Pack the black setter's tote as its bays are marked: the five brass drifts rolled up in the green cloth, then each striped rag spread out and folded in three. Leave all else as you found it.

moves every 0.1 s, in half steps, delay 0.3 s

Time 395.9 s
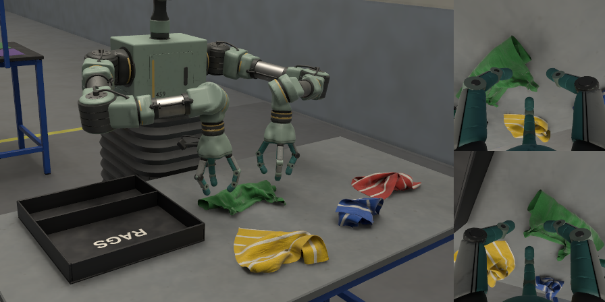C520 R496648578508600498572495569056t500464647i531518647m469518647e422595567 L541648609499600491587505548065t500541647i535480647m465480647e572596678

R472492506503508507500t500496500i503502500m497502500 L498494529506490499500t500506500i505497500m495497500
R474492507503510507500m497501500 L499494531506490499500
R474492507503510507500t500497500i503502500m496502500 L499492531507490500500t500505500i505497500m496497500
R474492507501510506500 L499492531507492500500m497498500
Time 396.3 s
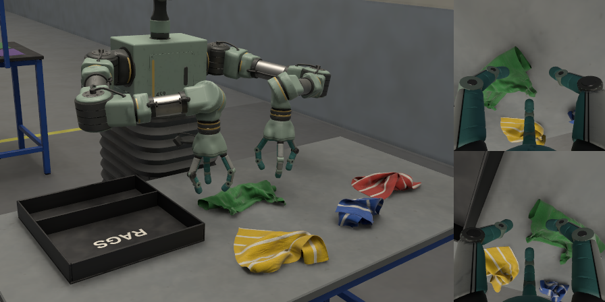C520 R493647578505600498575497566063t500460647i534520647m466520647e420594567 L541647614499600495585503553075t500546647i540477647m460477647e573595679

R477494506501508506500t500498500i502501500 L498492525506492502500t500503500m497498500
R482494505 L499494521m498499500
R488496504 L498496513
hold
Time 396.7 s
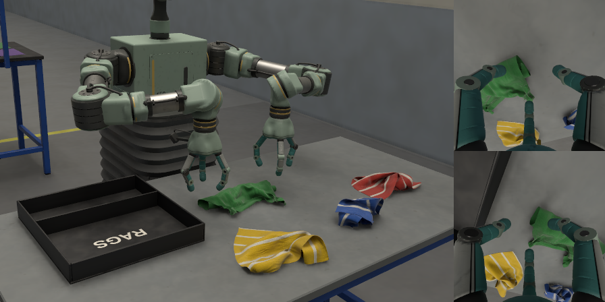C520 R488646579501600500579499561070t500457647i537521647m463522647e419593567 L541646618500600498582501557086t500551647i544474647m456474647e574595681

hold
hold
hold
hold
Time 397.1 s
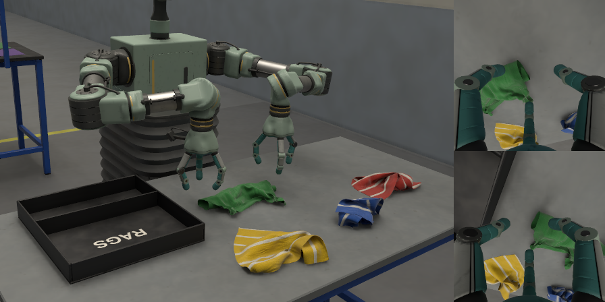C520 R486646579500600500580500560071t500456647i538522647m462522647e417593566 L541646621499600500581501559089t500553647i545474647m454473647e575595682

R499500502 L501500503
R499504502500502500500 L499504504
R496508502t500498500i502501500m498501500 L499508504t500501500i501499500m499500500
R496512502 L499510504501500498500
R493512503 L499512504
R493512503 L501512506
R494512501 L500512507i501500500
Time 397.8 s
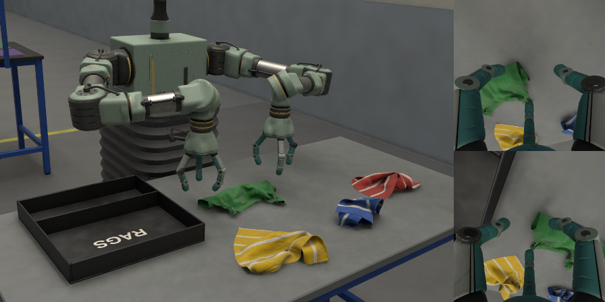C520 R486647579500600500581500559073t500455647i538522647m461522647e417593566 L541647621499600500581501559090t500553647i546474647m454473647e575595683

R496512502 L500512507
R496512502 L499512504
R496512502t500499500i501501500m499501500 L499512504t500501500m499499500
R494514501 L499512504
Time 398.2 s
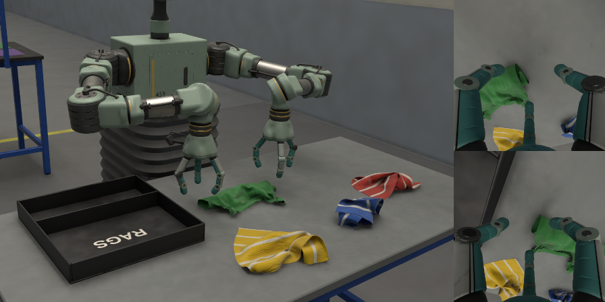C520 R485649579500600500581500559075t500454647i539523647m461523647e416595566 L541649622500600500581500559090t500553647i546473647m454474647e575596683

R494514501 L501512506
R495512504 L501512506
R495512504 L501512506
R496512502 L501512506
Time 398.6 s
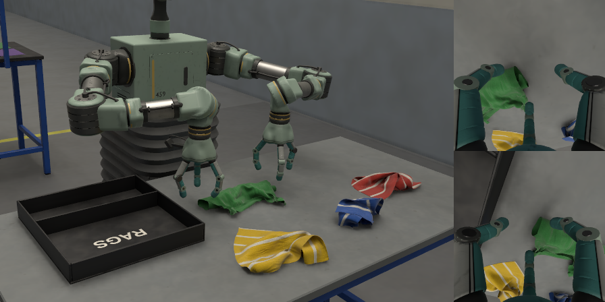C520 R485652580500600500581500559076t500454647i540523647m460523647e416597567 L541652622500600500581500559092t500554647i546473647m453473647e575598684

R496512502 L499512504
R496512502 L499512504
R496512502 L499512504
R496514502 L499512504
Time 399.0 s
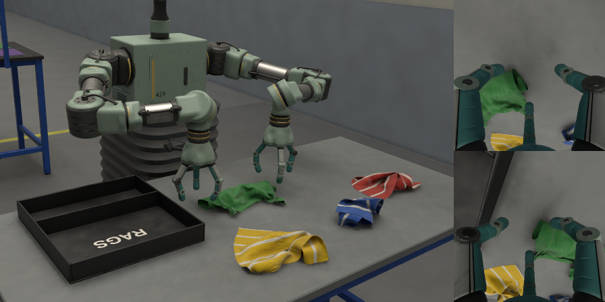C520 R484654580500600500581500559077t500454647i540523647m460524647e415598567 L542654623500600500581500559092t500554647i546473647m453473647e575599684

R496514502 L501514503
R496514502 L501514503
R496512502 L501512503
R496512502 L499512502
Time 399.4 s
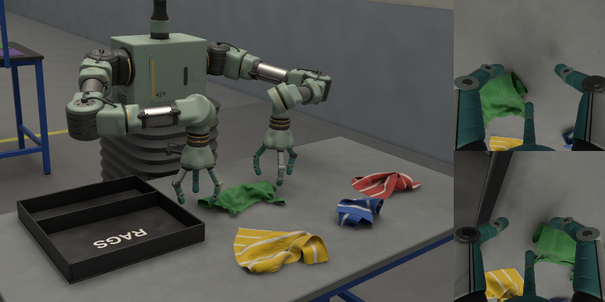C520 R484657580500600500581500559077t500454647i540523647m460524647e415600567 L542657623500600500581500559092t500554647i546473647m453473647e575601685

R499512502 L499512502
R499512502 L499512502
R499512502 L499512502
R499512502 L499512502
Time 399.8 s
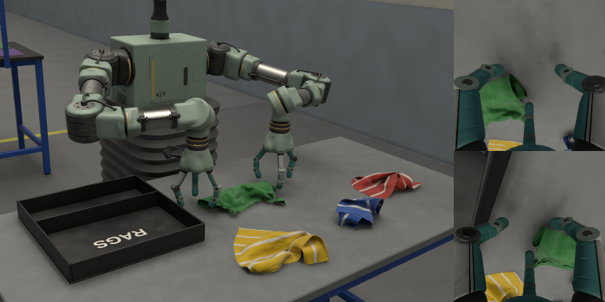C520 R483659580500600500581500559077t500454647i540523647m460524647e414602567 L542659623500600500581500559092t500554647i546473647m453473647e575602685

R499512502 L499512502
R499510502 L499510502
R499508502 L499508502
hold
